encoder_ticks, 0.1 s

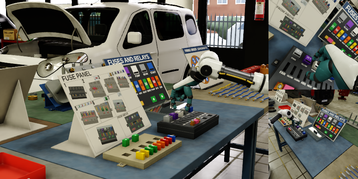R joints 24 44 79 27 -70 22, 518 -573 98, 1 0 -100, 87 -49 1, 24, tips 15 19 124, 15 74 125, 6 43 74, -10 40 66, -22 39 59. Torso joints 398. Base. Camera 590 918 457, 8 -98 -19, -100 -8 1
2322,2545,2946,2356,1253,2300,24,15,19,124,15,74,125,6,43,74,-10,40,66,-22,39,59,398,0,0,2048

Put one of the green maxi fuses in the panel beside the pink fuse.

2340,2465,2992,2272,1199,2321,24,15,19,124,15,73,125,6,43,74,-10,40,66,-21,39,59,398,0,0,2048
